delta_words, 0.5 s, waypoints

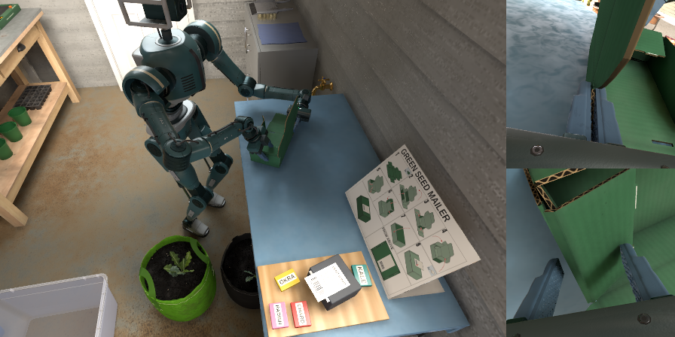R 62 909 878, 48 87 14, 30 -31 90, 59. L 187 919 1041, -34 21 -92, -94 0 35, 3. Base. Camera 975, 0 76 65, 100 0 0

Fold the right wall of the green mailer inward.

R right 5 down 32 near 6 tipnear 24 cw 1 tipleft 2 close 19 L left 1 down 7 near 2 tipaway 1 close 2 B500500500
